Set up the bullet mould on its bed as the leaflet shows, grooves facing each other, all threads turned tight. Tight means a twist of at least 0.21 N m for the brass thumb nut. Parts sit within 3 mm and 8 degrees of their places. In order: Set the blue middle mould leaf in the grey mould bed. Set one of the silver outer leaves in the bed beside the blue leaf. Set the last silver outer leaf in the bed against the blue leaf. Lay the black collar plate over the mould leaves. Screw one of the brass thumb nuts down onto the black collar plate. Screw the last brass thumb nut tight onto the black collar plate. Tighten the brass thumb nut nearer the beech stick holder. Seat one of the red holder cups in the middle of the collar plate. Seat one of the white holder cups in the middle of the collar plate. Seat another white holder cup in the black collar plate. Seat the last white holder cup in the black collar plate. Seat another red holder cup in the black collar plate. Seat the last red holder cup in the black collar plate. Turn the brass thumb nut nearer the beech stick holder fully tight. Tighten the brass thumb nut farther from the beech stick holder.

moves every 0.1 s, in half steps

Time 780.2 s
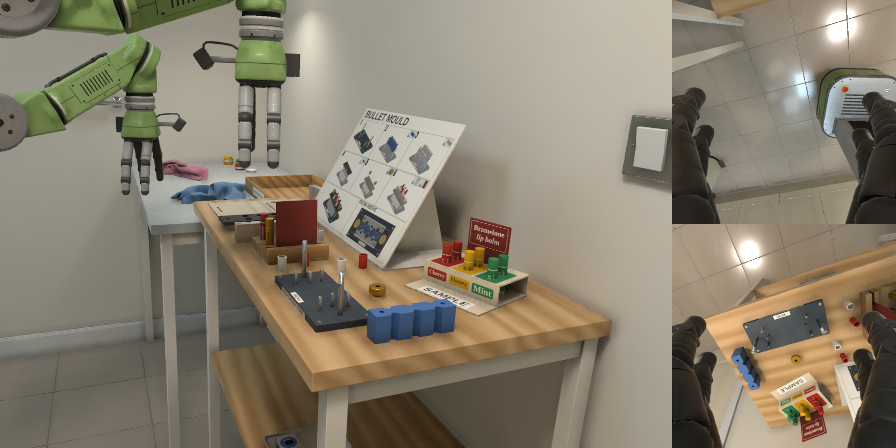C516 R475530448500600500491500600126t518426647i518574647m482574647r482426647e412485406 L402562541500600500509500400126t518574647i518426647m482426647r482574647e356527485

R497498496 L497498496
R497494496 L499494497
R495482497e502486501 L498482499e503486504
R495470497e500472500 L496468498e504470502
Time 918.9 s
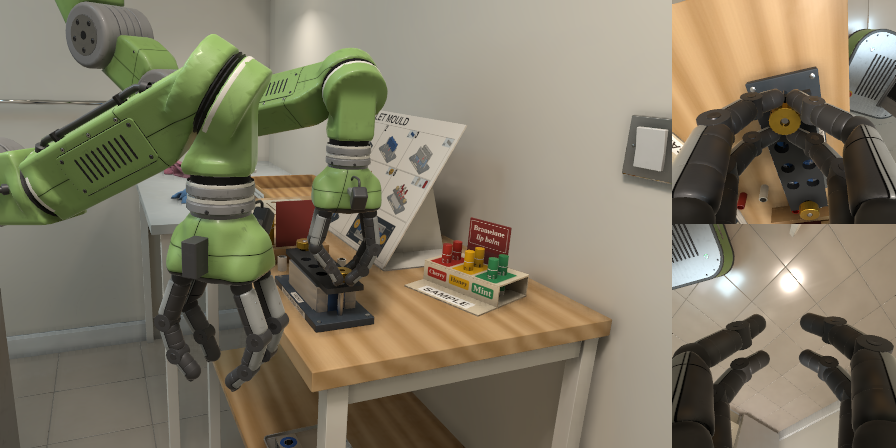C516 R475570370500600500594500466028t518478647i518522647m482522647r482478647e406535393 L505569433500600500401500486000t519509646i518493647m482490647r482510647e439516471

Lt500497500i500502499m500502499r500499499
L497500503500504500500t500496498i500508496m500508497r500492497
L497500503500540500500t500492495i500515492m500516493r500486493
L498498501500586500500
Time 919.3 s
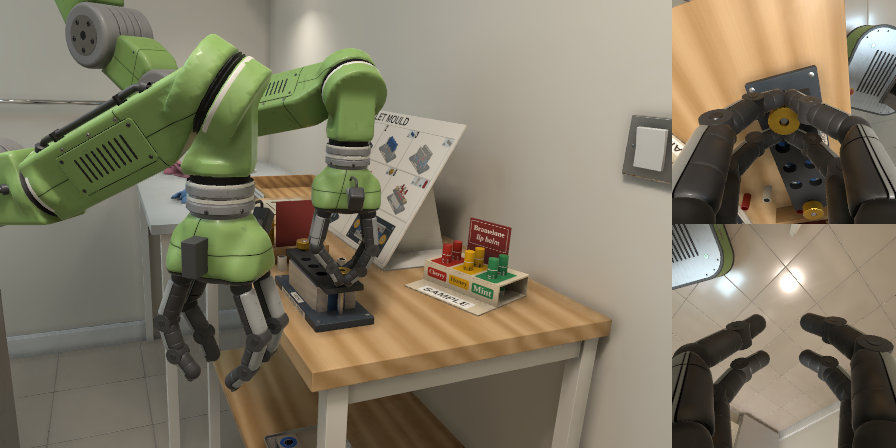C516 R475570370500600500594500466028t518478647i518522647m482522647r482478647e406535393 L505569433500600500400500491000t519506646i518493647m482492646r482507646e439516471

L498498501500610500500i500515492r500487493
L498498501498616499500t500491495i500517491m500514493r500485492
L498498501498618499500t500489495i500519490m500516492r500483491
L498498501500616500500t500488494i500520490m500517491r500482491
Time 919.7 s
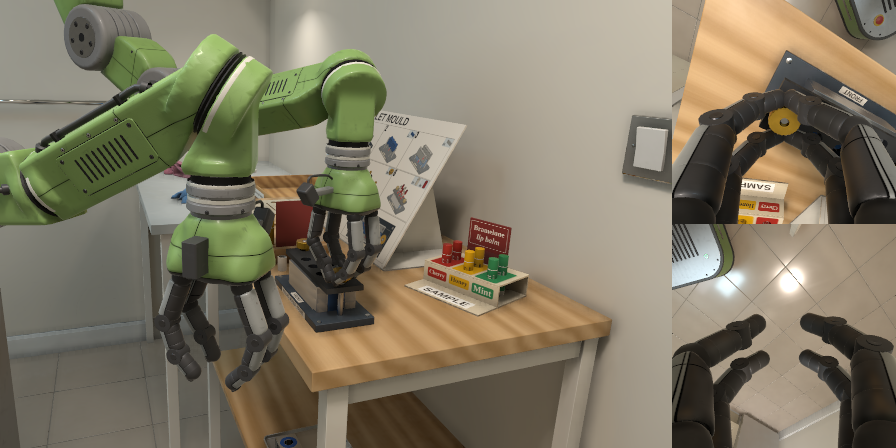C516 R475570370500600500594500466028t518478647i518522647m482522647r482478647e406535393 L505570433500600500432500574000t519506645i518494646m482495645r482506646e438515472

Re502500499 L498498501500616500500e502484499
L498496501500616500500
L497496503500616500500
L497498503500618500500
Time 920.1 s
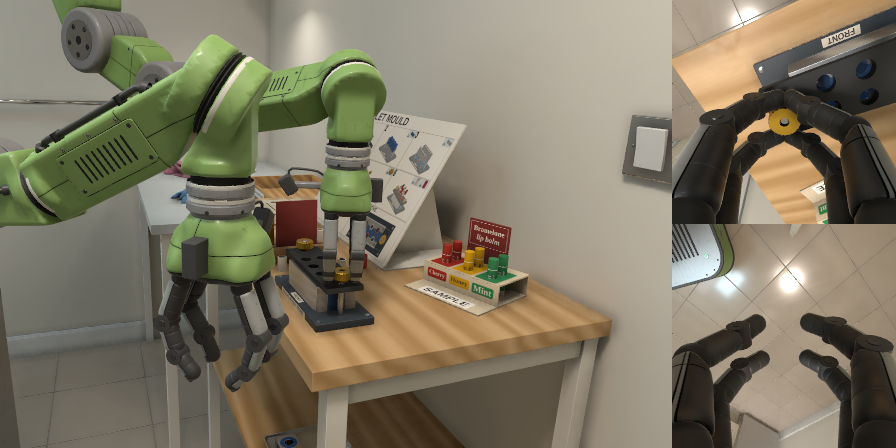C516 R475571370500600500594500466028t518478647i518522647m482522647r482478647e406535393 L505570433500600500501500600000t519505645i518495646m482495645r482506646e438512472

L497498503500618500500
L498496501500616500500
L499496502498614499500
L499498502498616499500
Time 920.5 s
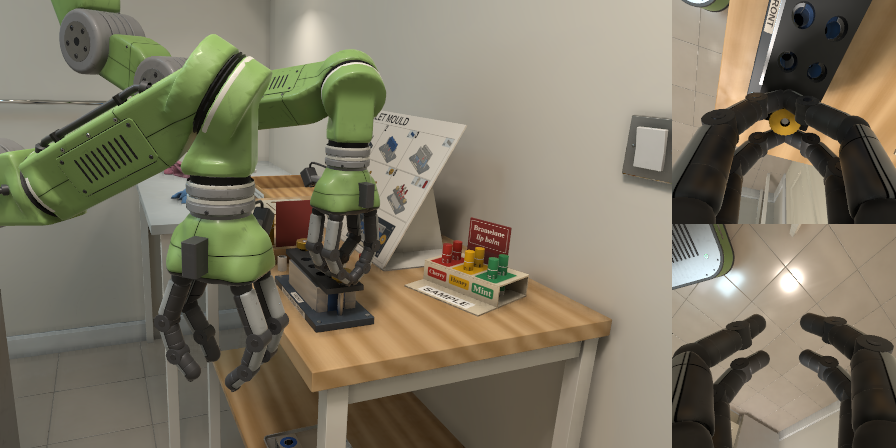C516 R475571370500600500594500466028t518478647i518522647m482522647r482478647e406535393 L505570433499600500584500555000t519503644i518496646m482498644r482504645e438511472

L499496502501616498500
L499496502501616498500
L499496502500618500500
L499496502500616500500e502482501
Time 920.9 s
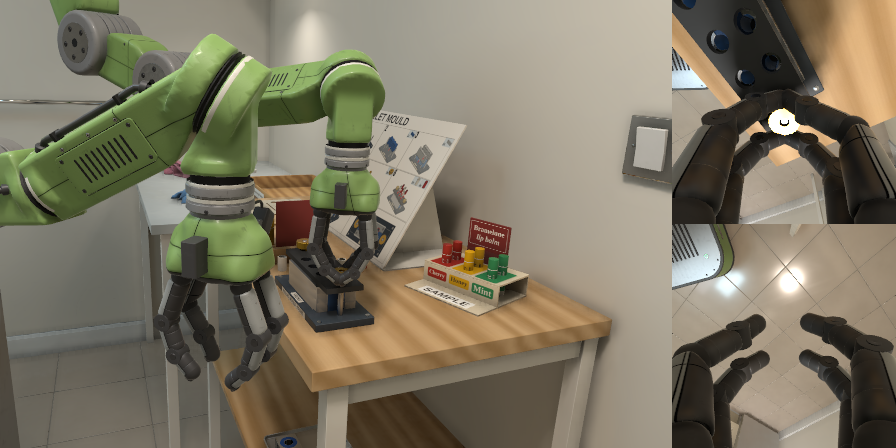C516 R475570370500600500594500466028t518478647i518522647m482522647r482478647e406535393 L505570433500600500596501471000t520503644i518496646m482498644r482504645e438509472

L499496502498616499500
L499496502498616499500
L499496502498618499500
L498496501500616500500
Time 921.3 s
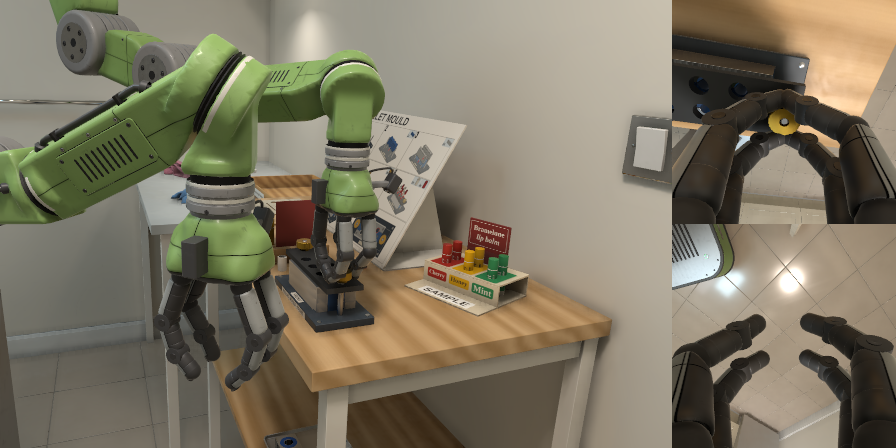C516 R475570370500600500594500466028t518478647i518522647m482522647r482478647e406534393 L505570433500600500540500408000t520503644i518496646m482498644r482504645e438506472

L499496502500616500500
L498496501500616500500
Re502500499 L498496501498616499500e502478499
L498496501498618499500r500484491
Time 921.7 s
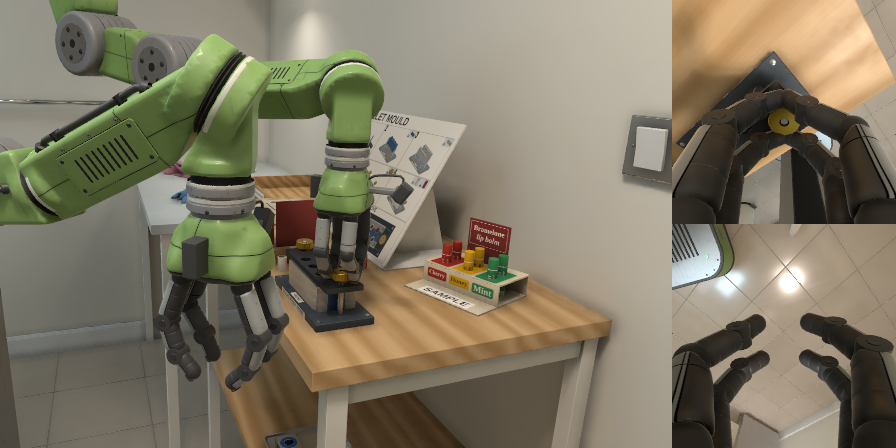C516 R475571370500600500594500466028t518478647i518522647m482522647r482478647e406534393 L505570433500600500456500410000t520503644i518496646m482498644r482504645e438502472

L498496501500616500500
L498496501500614500500m500514493
L498496501500584500500t499495497i500514492m500509495r500489493
L498496501500544500500t499505500i500501497m500497499r500501498
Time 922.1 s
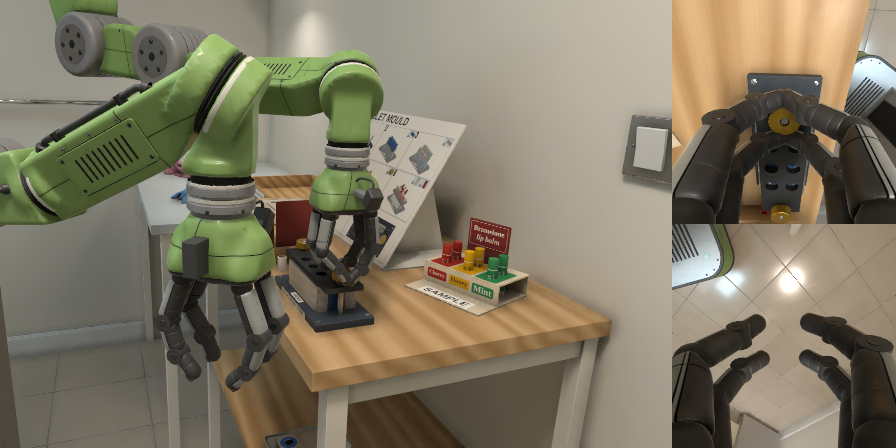C516 R475571370500600500594500466028t518478647i518522647m482522647r482478647e406534393 L505570433500600500406500467000t520503644i518496646m482498644r482504645e438499472

L498496501500518500500t499513502i500489500m500487502r500511501
Lt499514503i500486501m500485503r500513502
Lt499513503i500485502m500484504r500513503
Lt500505501i500492501m500491502
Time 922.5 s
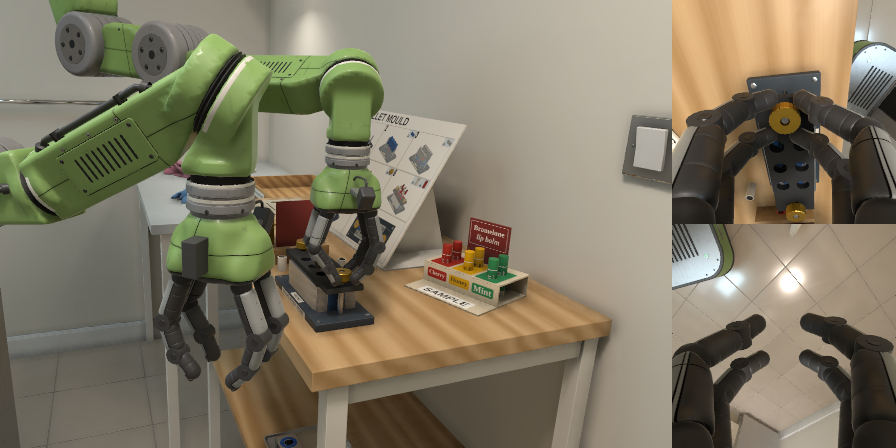C516 R475570370500600500594500466028t518478647i518522647m482522647r482478647e406534393 L505569433500600500403500475016t519516647i518485646m482485646r482515646e438499472

Lt500501500i500498500m500498500r500502500
Li500501500
Lt500499500
L497500503
Lm500501500
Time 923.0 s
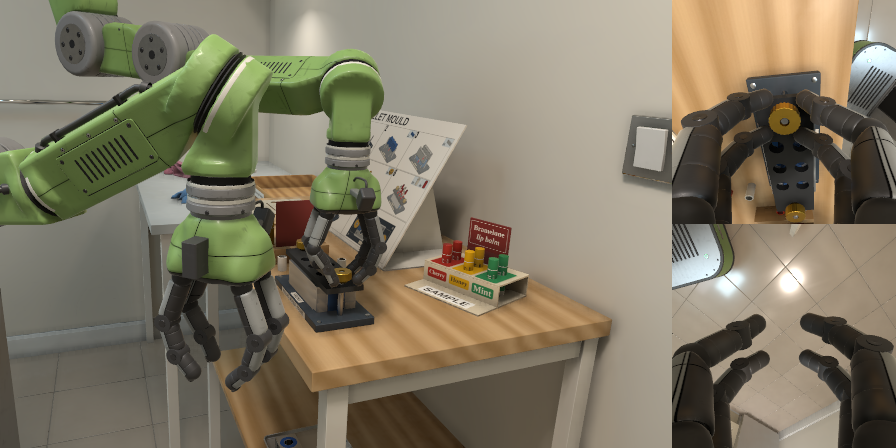C516 R475571370500600500594500466028t518478647i518522647m482522647r482478647e406534393 L505570433500600500403500475019t519517647i518483647m482482647r482517646e438499472

hold
hold
L498498501500450500500
L499498502500402500500
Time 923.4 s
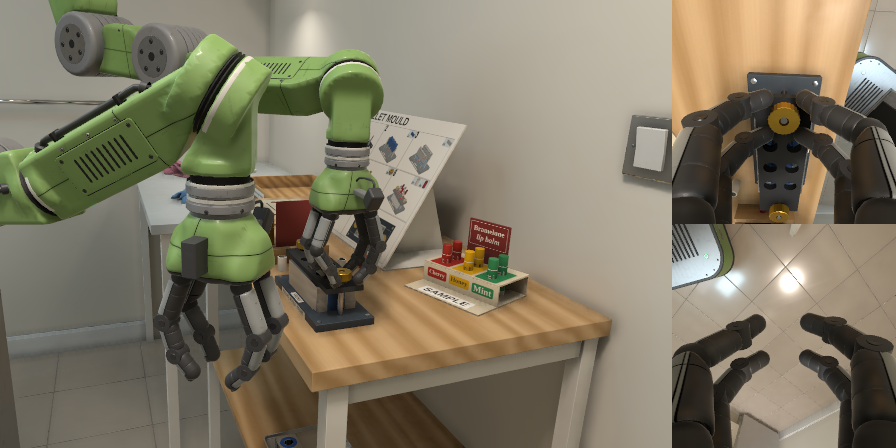C516 R475570370500600500594500466028t518478647i518522647m482522647r482478647e406534393 L505570433500600500408500461018t519517647i518483647m482483647r482517646e438499472

L499498502500384500500
L497500503500384500500
L497498503500384500500
L497498503500382500500
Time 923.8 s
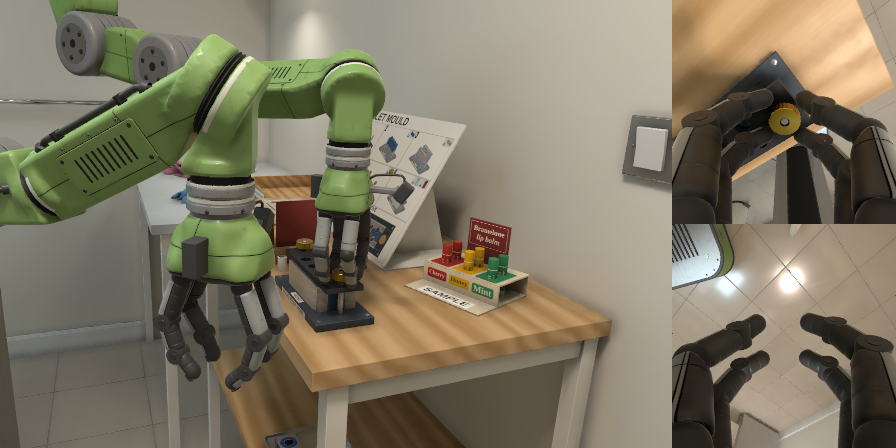C516 R475571370500600500594500466028t518478647i518522647m482522647r482478647e406534393 L505570433500600500470500405018t519517647i518483647m482483647r482517646e438503472

L498498501500380500500
L498498501501382498500
L498498501501384498500
L498500501500384500500
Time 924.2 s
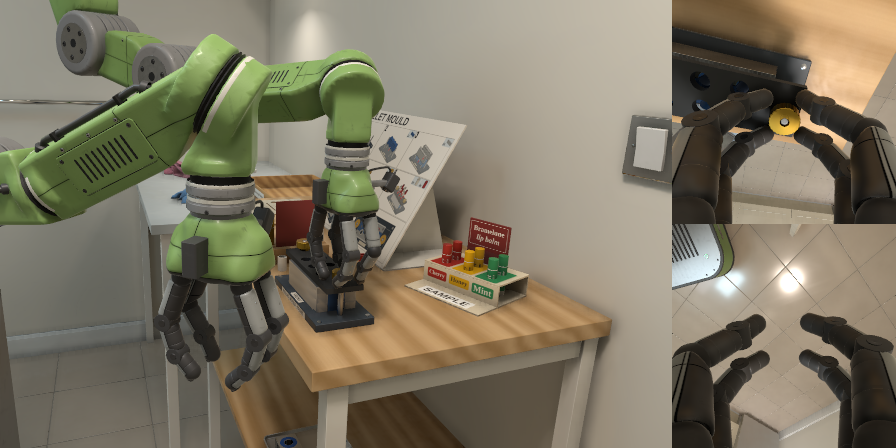C516 R475570370500600500594500466028t518478647i518522647m482522647r482478647e406534393 L505570433500600500555500416018t519517647i518483647m482483647r482517646e438506472

L498498501500382500500
L499498502500382500500
L498498501500382500500
L497498503500382500500
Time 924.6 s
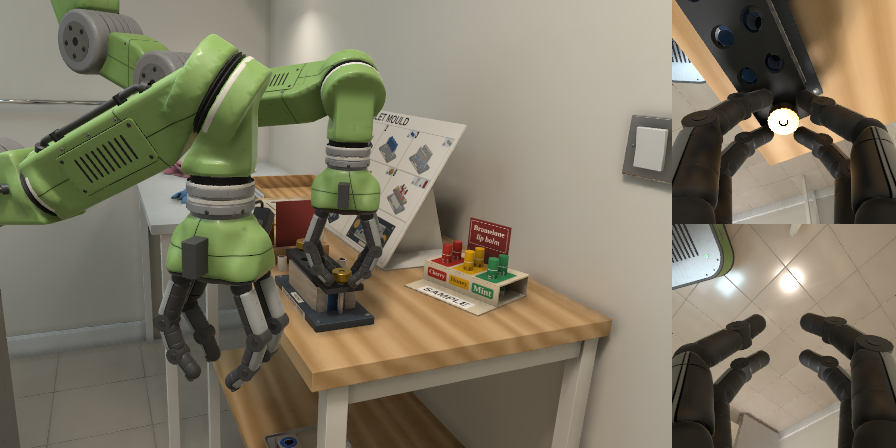C516 R475571370500600500594500466028t518478647i518522647m482522647r482478647e406534393 L505570433500600500599500489018t519517647i518483647m482483647r482517646e438509472

L497498503500384500500
L498498501500384500500
L498498501500382500500
L498500501500382500500
